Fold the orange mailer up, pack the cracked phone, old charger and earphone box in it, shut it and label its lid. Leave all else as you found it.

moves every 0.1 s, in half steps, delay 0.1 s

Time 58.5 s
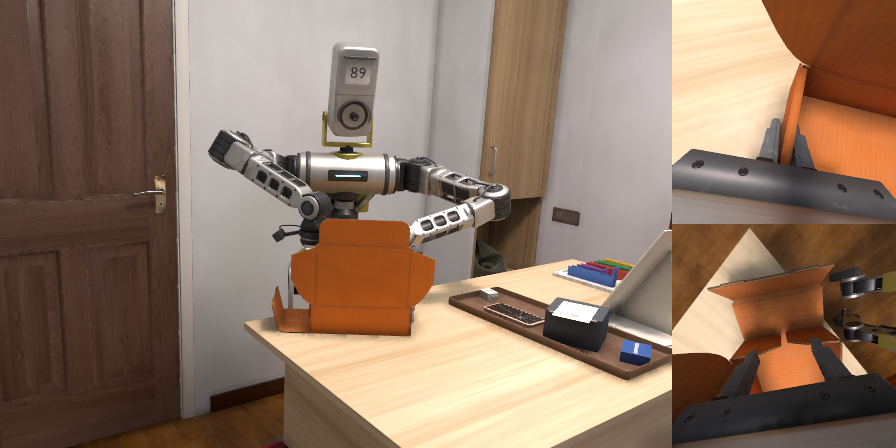C512 R489612570502600501488500599071e431531606 L545627565502581441400500497009e609562623

R488462512489440490500e453482523
R484472518487426486508e442492528
R481482515486418484500e434508529
R477486508486416484510e434518529
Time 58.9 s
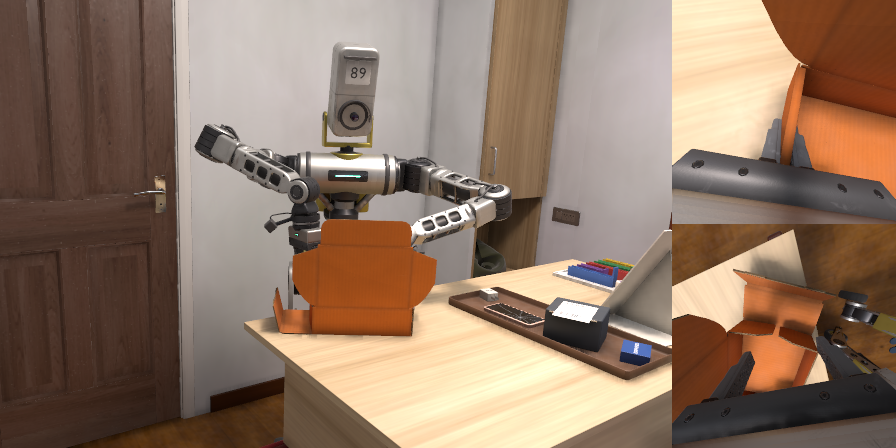C512 R485605574513599494441512580086e419529612 L545627565502581441400500496009e609562623

R472494497486416484500
R466500489486418484510
R466508482486420484500
R469516481487424486504
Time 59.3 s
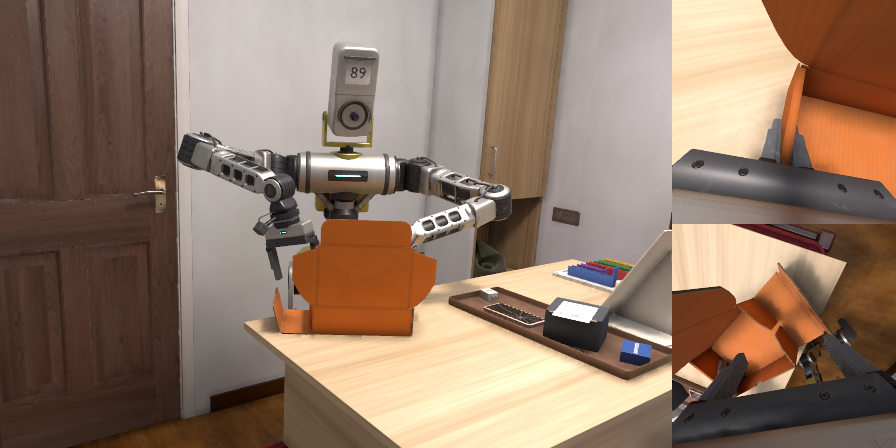C512 R479604572528596496409528530106e408537617 L545627565502581441400500496009e609562623

R484536483490440491500
R499556487494458496500
R515574493496478506500e530520474
R525582498498492516500
